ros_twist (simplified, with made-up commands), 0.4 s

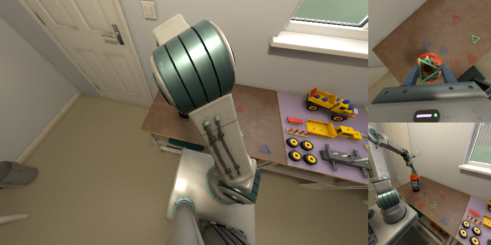R 503 275 1082, 31 -23 -92, -59 -81 0, 56. Base. Camera -13 166 1538, 47 12 -87, 24 -97 0

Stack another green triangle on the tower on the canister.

twist: {linear: {x: 0.001, y: 0.001, z: -0.010}, angular: {x: 0.00, y: 0.00, z: 0.00}}
gripper: {position: 0.073}
cmd_vel: {linear: {x: 0.000, y: 0.000}, angular: {z: 0.000}}
